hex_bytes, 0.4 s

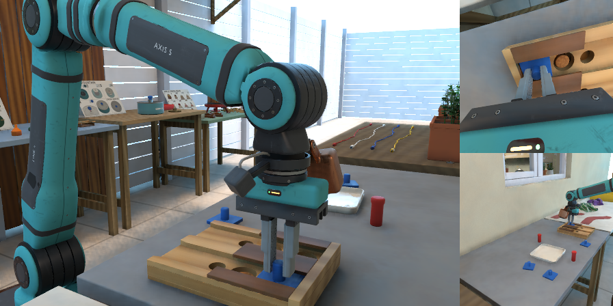R 67 249 490, 0 100 0, -87 0 49, 16. Camera 304, 0 19 98, 100 0 0

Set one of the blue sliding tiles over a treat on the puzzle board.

8037FE7FD8067FA7F5EA2
